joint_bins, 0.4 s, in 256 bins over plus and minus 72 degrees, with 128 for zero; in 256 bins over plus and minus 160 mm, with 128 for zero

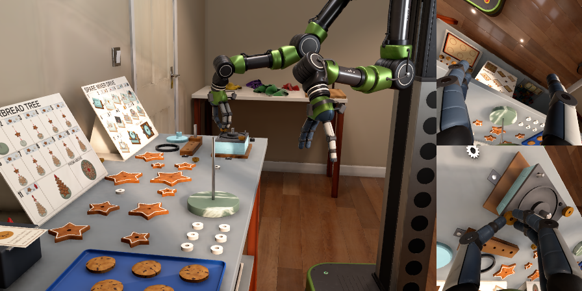R joints -15 31 53 -21 -75 -108, 623 -77 941, -18 25 -95, -57 76 31, 10, tips 0 -14 146, 12 13 148, -12 14 147. L joints 30 -9 109 -40 -94 -102, 336 446 983, 0 0 -100, -39 92 0, 126, tips 0 75 145, 12 -74 147, -12 -74 147. Torso joints 816. Base. Camera 574 1664 1302, 4 -97 -25, -100 -4 1

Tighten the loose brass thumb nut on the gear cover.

128 126 131 139 95 211 0 128 128 128 128 128 128 128 128 128 128 128 128 128 128 128 255 128 128 128 128 128 128 128 128 128 128 128 128 128
